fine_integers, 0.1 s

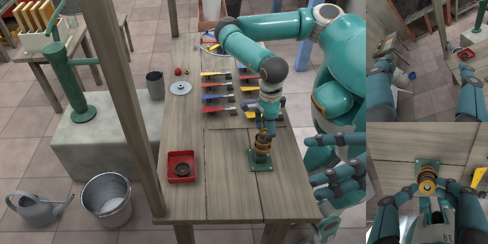R 353 -17 975, -2 0 -100, -19 -98 0, 35, tips 0 -26 146, 12 26 146, -12 25 147. L 462 300 1268, 84 -33 -42, -50 -77 -39, 126, tips 0 75 145, 12 -74 147, -12 -74 147. Camera 715 518 1657, -13 -69 -71, -96 27 -9
35343,-1660,97459,-31261,2929,285,3457,0,-2632,14558,1152,2556,14635,-1151,2514,14652,46163,30049,126791,-23969,10473,-16659,12610,0,7515,14544,1151,-7409,14653,-1151,-7409,14653

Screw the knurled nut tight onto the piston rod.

35350,-1659,97476,-31237,2973,295,3301,0,-2425,14555,1151,2363,14633,-1151,2319,14649,46161,30041,126801,-23966,10477,-16662,12610,0,7515,14544,1151,-7410,14652,-1152,-7410,14652
